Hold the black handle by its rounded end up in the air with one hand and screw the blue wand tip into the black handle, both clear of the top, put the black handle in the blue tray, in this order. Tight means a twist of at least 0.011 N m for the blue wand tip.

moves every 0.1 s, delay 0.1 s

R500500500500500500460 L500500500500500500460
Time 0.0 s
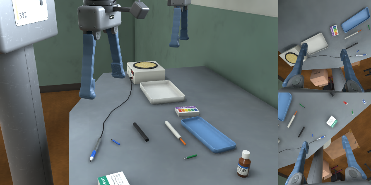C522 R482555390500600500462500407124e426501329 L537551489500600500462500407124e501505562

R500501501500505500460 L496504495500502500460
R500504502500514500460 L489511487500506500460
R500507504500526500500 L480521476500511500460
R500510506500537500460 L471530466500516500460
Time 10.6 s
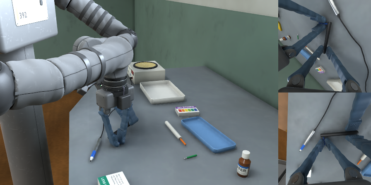C522 R485610418500600500574500568003e441540348 L496603438551583475451551571010e488557533

L508487507
hold
hold
hold
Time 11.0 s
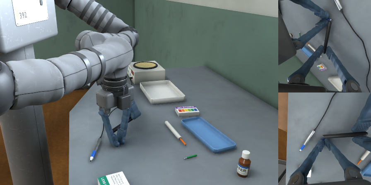C522 R485610418500600500574500568003e441540348 L498599440551583476452551571010e489555535

hold
R500498500 L502497502
R500494500 L504493504
R502484499501505500500 L506489506499497501500
R504474497502511500500 L506485508498493502500
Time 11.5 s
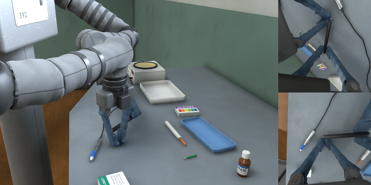C522 R485609418500600500574500568003e441539348 L498598440551583476451551571010e489554536

R506464496504520500500 L505483513496487505500
R508459495506529500500 L504480518494481506500
R509461497507535501500 L502482522493477507500
R509467499507538501500 L500485524493475507500
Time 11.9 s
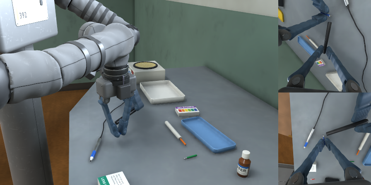C522 R487600417501600503585497553003e440537345 L500593444550584478442551563010e490553537

R508476503507539502500 L498489523493474507500
R507483506507539503500 L497493521493474507500
R506490509507537503500 L496495515493475506500
R506494510507533503500 L496498509494478505500
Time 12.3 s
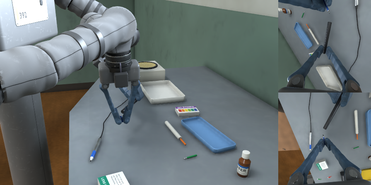C522 R490590418502599512600497508003e438539345 L500589452548586485422550537010e490553539

R504497509505525503500 L497499503496483503500
R503499507503516502500 L498500500498489502500
Re501501501 L499500499499494501500
hold
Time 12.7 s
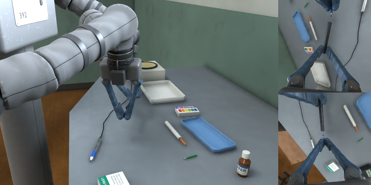C522 R491589421503599516599500483003e438542347 L499588453547588490415548521010e490553538

hold
hold
hold
R500499502500501500500
R501499503
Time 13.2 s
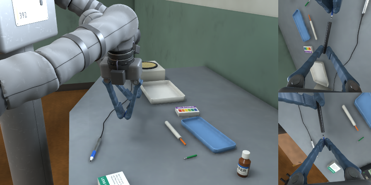C522 R491589421503599516598500480003e438542347 L499588453547588490414548518010e491552537

R501498504
R501498505
R501498504
R501499504
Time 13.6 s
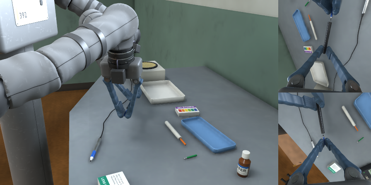C522 R491589422503599516598500479003e439542347 L499588453547588490414548518010e491552537

R501500503
R501500503
hold
R501500502 L500500500499500499500
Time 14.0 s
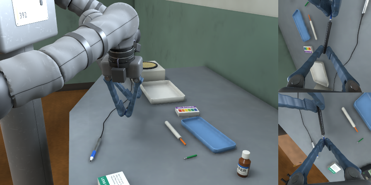C522 R492588423503599516598500479003e440542348 L499588453547588491414548518010e491552537

L500500500498500492500
R500500502 L500500499496500485500
L500499499495500479500
L500498499494500476500
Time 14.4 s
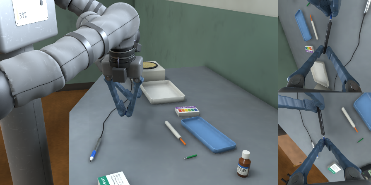C522 R492588424503599516598500479003e440542348 L499589453553584489418554518010e490554537

L500498499494501474500
L500498499494501475500
R500500500 L499498499496501481500
R499500499
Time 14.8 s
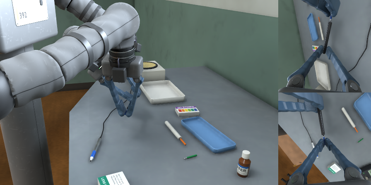C522 R492588424503599516598500479003e440542348 L499588453575564484437577513010e486559538

hold
R500500499
hold
hold
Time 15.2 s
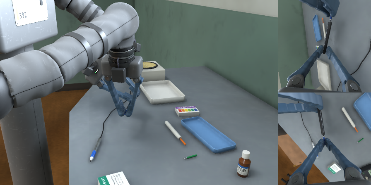C522 R492588423503599516598500479003e440542348 L499588453579559484442581513010e485559538

R500500500500500500514
hold
hold
hold
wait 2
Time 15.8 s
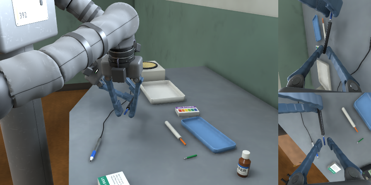C522 R492588423503599516598500479020e440542348 L499588453579559483442581513010e485559538

R500499500501500500500 L500500500499500501500
R498494500503500499500 L500501499495501505500
R496488500507500498500 L500501499490503510500
R495479501512500498500 L499501498484506516500
R494472503516500497500 L498500498478508522500
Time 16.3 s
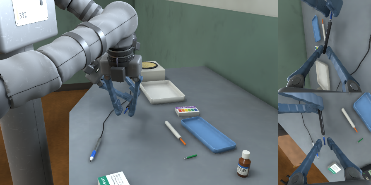C522 R491587423504598519598500479020e438542347 L499588453576561480439579510010e487557540

R496468507518500496500 L497499497475509526500
R497467510520500496500 L496497496473510527500e504455571
R501467514520500496500 L496495495472511528500
R504469517520500496500 L496495495472511527500
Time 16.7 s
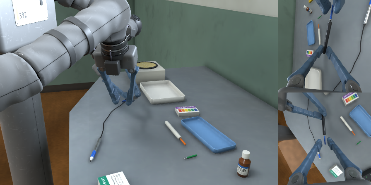C522 R490576426508592539598500479020e429545343 L498589452554571455420559497010e492540562

R506472519519500496500 L496494496473511526500
R507477519518500496494 L497494497475510524500
R507482516515500497500 L498494498478508520500
R506488513511500498500 L499494498483506515500
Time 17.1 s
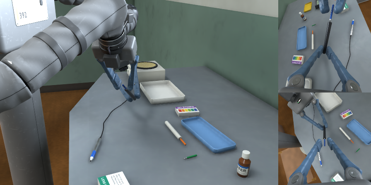C522 R491568431512583555598500479020e427549344 L497588451531568434407536493010e488535576

R505493508507500499500 L500496499489503510500
hold
R501498502 L500499500497501502500
R500499501
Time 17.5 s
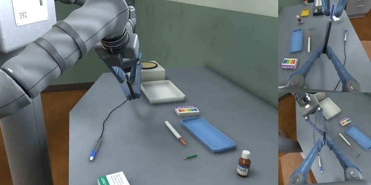C522 R493565434513577563598501479014e426552346 L497587450519561423403522493010e484532583

hold
hold
hold
hold
R500500500498487489496
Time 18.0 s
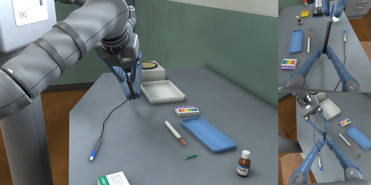C522 R493565434513577563598501479014e426552346 L497587450519560423403522494010e484532583

R500500500496474478500
R500500500494464469500
R500500500493461468500
R500500500495469475490
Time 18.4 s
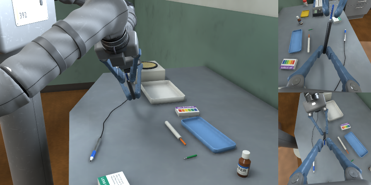C522 R493565434513576563597478506010e426549344 L497587450519560423403522494010e484532583

R500499501497482486500
R500499501501505504500
R500499501505526521500
R500500500507541533500
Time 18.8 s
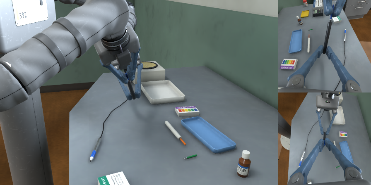C522 R493565434513576563592467521003e426548343 L497587450519560422403522494010e484532583

R500500500508548539500
R500500500509550541500e500519514
R500500500509551542500e500520516
R500500500509551542500
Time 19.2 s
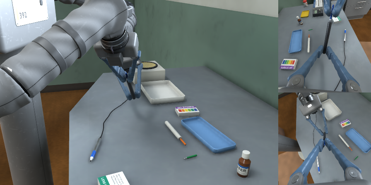C522 R493565434514577563597502477003e426552346 L497587450519560422403522494010e484532583

R500500500509549540510
R500500500507537531504
R500500500504523520500
R500500500502511510500
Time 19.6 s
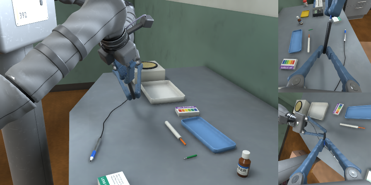C522 R493565434514577563560544433013e426558351 L497587451519560422403522494010e484532583

hold
hold
hold
hold
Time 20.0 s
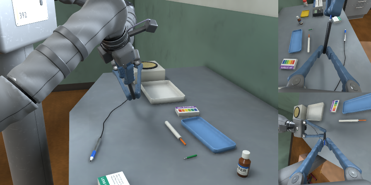C522 R493565434513577563553548430010e426558352 L497587450519560423403522494010e484532583

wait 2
R500500500497482485500
R500500500494463469500
R500500500491448457500
R500500500490442452500
